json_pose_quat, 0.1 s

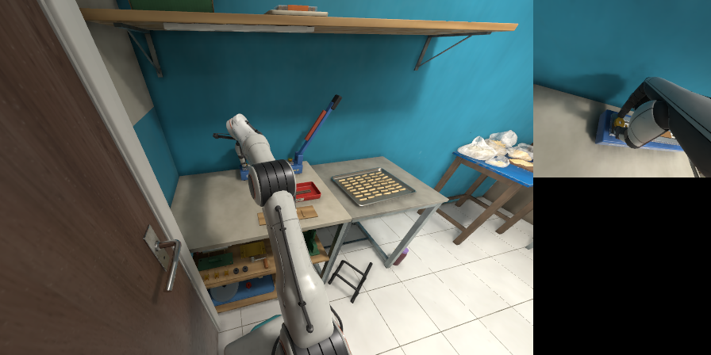R 866 -107 899, 1 1 -100, 87 -50 0, 9, tips 17 44 176, 23 84 176, 9 64 89, -15 61 79, -31 59 72. Camera 23 121 1423, 74 -32 -59, -40 -92 0
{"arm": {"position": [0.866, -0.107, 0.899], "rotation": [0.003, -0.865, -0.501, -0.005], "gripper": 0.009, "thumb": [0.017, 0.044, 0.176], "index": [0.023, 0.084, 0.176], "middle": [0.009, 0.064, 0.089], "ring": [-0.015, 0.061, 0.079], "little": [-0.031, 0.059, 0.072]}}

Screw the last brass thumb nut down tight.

{"arm": {"position": [0.866, -0.108, 0.899], "rotation": [0.003, -0.867, -0.499, -0.005], "gripper": 0.000, "thumb": [0.030, 0.073, 0.167], "index": [0.026, 0.064, 0.169], "middle": [0.009, 0.064, 0.090], "ring": [-0.014, 0.060, 0.079]}}
